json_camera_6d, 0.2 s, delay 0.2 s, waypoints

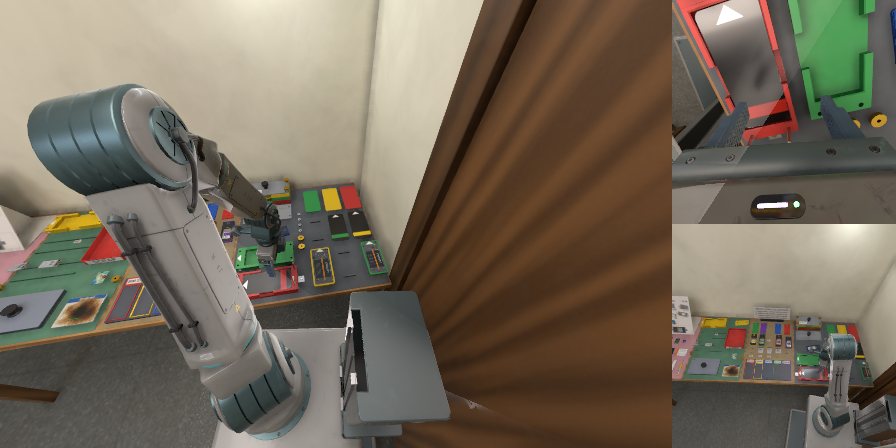R -202 124 740, -4 67 74, -1 -74 67, 82. Base. Head -91 47. Camera 704, 0 -68 -74
{"arm": {"position": [-0.202, 0.124, 0.740], "rotation": [-0.999, -0.024, -0.035, -0.006, -0.740, 0.672], "gripper": 0.082}, "base": [0.000, 0.000, 0.000], "head": [-1.591, 0.827]}

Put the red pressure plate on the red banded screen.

{"arm": {"position": [-0.135, 0.049, 0.804], "rotation": [-0.933, -0.334, 0.137, 0.342, -0.693, 0.635], "gripper": 0.082}, "base": [0.000, 0.000, 0.000], "head": [-1.590, 0.827]}
